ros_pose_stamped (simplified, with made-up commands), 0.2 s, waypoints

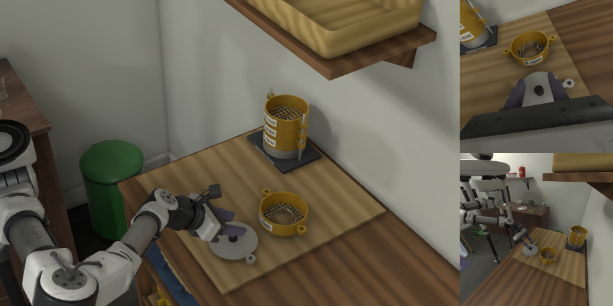R 696 36 76, 75 28 -60, 35 -94 1, 46. Camera 553 -934 1138, 10 75 -65, 99 -13 0
pose: {position: {x: 0.6964, y: 0.0359, z: 0.0756}, orientation: {x: -0.880, y: -0.162, z: -0.440, w: 0.076}}
gripper: {position: 0.0460}

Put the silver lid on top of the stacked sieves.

pose: {position: {x: 0.6964, y: 0.0346, z: 0.0731}, orientation: {x: -0.881, y: -0.161, z: -0.439, w: 0.075}}
